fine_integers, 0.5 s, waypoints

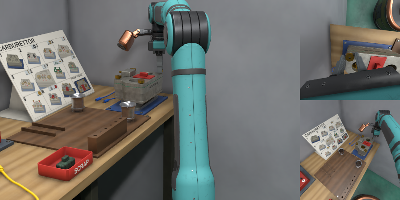R 703 -329 123, 0 0 -100, -78 62 -1, 30. Camera -736 673 539, 80 -53 -30, -55 -83 0
70264,-32904,12315,-13667,28264,-78,2991

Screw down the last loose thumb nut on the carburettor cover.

70298,-32969,12302,-23465,20907,40,2991
